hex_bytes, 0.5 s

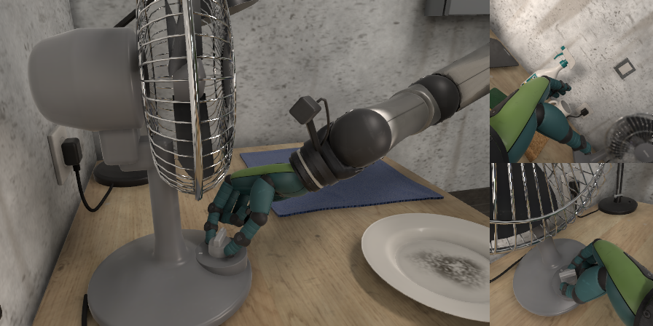R -35 274 412, -49 73 -47, -70 -1 72, 14, tips 16 26 124, 15 65 125, 6 44 69, -10 40 61, -21 39 55. L 195 113 117, -81 -4 58, 58 7 81, 96, tips 15 12 123, 21 -106 124, 4 -106 125, -13 -107 122, -28 -104 102. Camera 325, -1 37 93, 100 1 0

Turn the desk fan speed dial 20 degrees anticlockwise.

8028068009A77FF64FFFA8008008008008008008028027C58028057DB7F88017E28008007FF801800800000800800800800800800800800800800800800800800800
